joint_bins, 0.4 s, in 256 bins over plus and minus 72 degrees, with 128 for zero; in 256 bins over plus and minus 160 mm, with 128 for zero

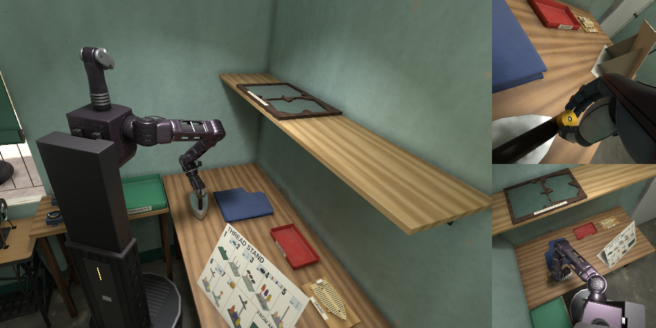R joints 81 42 -140 108 -107 76 19, 299 -288 140, 0 0 -100, -55 -84 0, 19, tips 12 23 105, 19 55 105, 6 54 106, -8 36 47, -18 35 42. Torso joints 875. Base. Camera -793 -709 1048, 84 15 -51, 22 -97 8

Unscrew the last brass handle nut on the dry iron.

128 129 130 126 132 128 129 56 128 119 130 129 132 129 128 134 130 128 128 128 128 128 128 128 128 128 128
